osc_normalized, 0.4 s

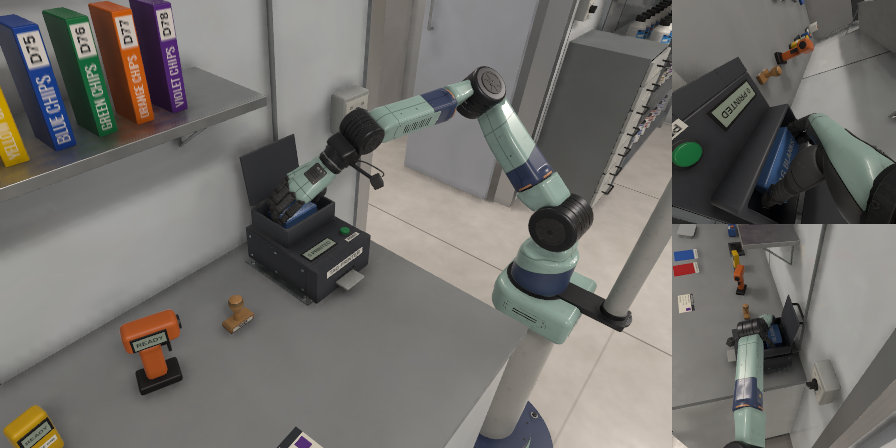R 469 471 130, 47 1 -88, 0 100 1, 96, tips 14 -10 124, 19 103 125, 4 101 126, -12 95 122, -27 98 105. Camera -168 1086 754, 52 -61 -60, -75 -66 3

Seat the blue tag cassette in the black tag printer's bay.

[0.000, 0.000, 0.003, 0.000, 0.000, 0.000, -0.73, -0.008, -0.134, 0.009, -0.005, 0.077, -0.009, -0.001, 0.053, 0.007, 0.000, -0.009, 0.000, 0.000, 0.000, 0.000]
